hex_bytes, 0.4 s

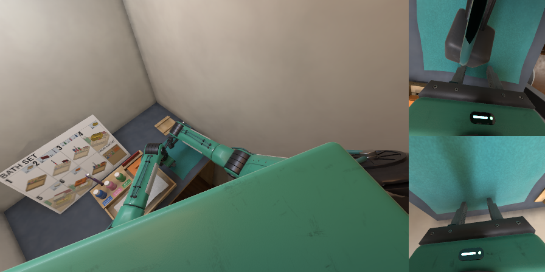R -81 864 528, 24 93 29, -77 0 63, 48. L -195 864 385, 15 97 18, 77 0 -64, 48. Base. Head -21 57. Camera 888, 0 84 54, 100 0 0

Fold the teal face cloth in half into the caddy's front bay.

7FD80984C8008008008F98037FB83D8008008008F9800800800800800
